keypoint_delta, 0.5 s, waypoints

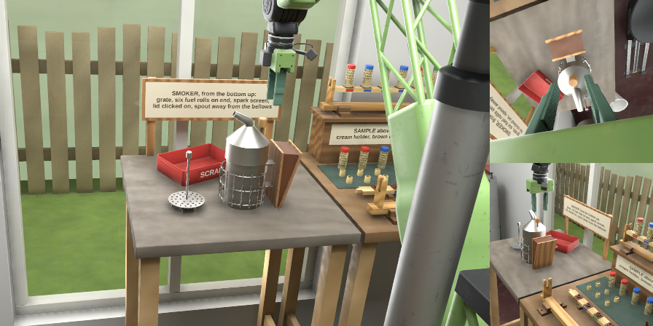R 109 400 1371, 0 100 0, 25 0 -97, 44. Base. Camera 681, 3 39 92, 100 -9 0

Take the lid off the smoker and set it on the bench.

R483505497 B500501500
